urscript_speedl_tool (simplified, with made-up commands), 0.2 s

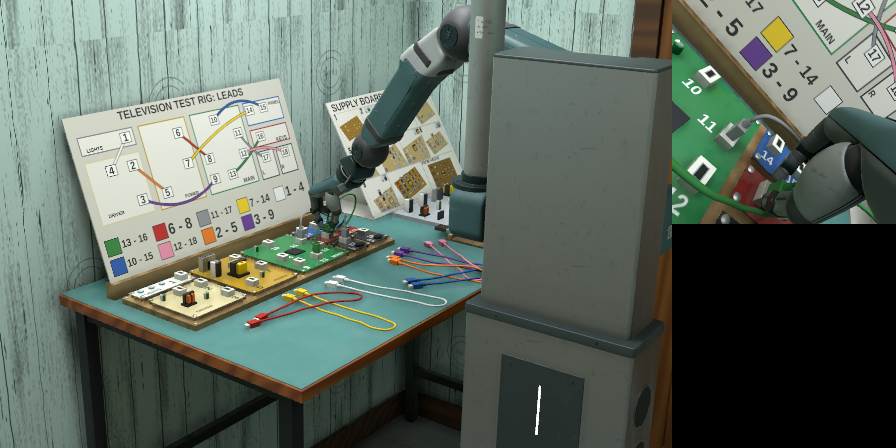R -21 650 1973, 2 99 16, -75 -9 66, 3, tips 14 33 124, 16 60 126, 6 44 66. Base. Camera 698, 0 31 95, 100 0 0

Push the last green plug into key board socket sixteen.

speedl(in_tool([0.000, 0.000, 0.000, 0.00, 0.00, 0.00]), a=5)
rq_move(231)
set_thumb([0.001, -0.006, -0.001])
set_index([-0.001, 0.012, 0.003])
set_middle([0.000, 0.000, 0.000])
set_base([0.000, 0.000, 0.00])
